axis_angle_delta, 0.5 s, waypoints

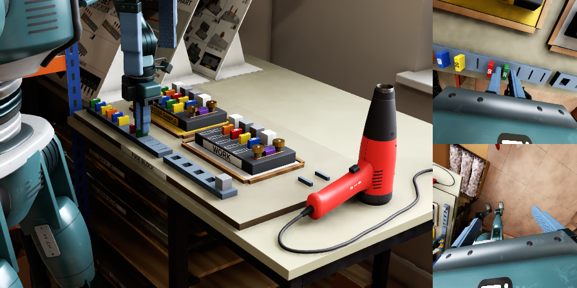R 405 -299 1249, 0 0 -100, 0 -100 0, 110. L 106 424 835, -1 0 -100, 77 -63 -1, 18. Base. Camera 701 -1093 1491, -24 89 -40, 96 26 1

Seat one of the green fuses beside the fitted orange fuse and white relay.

right position: 0.0 0.0 0.0
left position: 0.0 0.0 -0.7; rotation: -0.24 -0.08 -0.97 0.1
base: 0.0 0.0 0.0
